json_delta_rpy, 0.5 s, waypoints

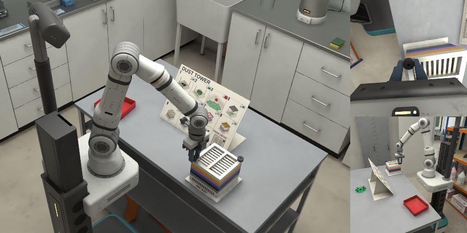R 311 -282 1003, 0 0 -100, 100 -5 0, 27. Base. Camera -685 -1038 2283, 57 50 -65, 70 -72 6

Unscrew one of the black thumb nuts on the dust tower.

{"arm": {"position": {"x": 0.7, "y": 0.7, "z": 0.7}, "rotation": {"roll": -0.1, "pitch": 0.0, "yaw": 31.7}, "grip": 0.38}, "base": {"forward": 0.2, "left": 0.0, "turn_left": 0.0}}
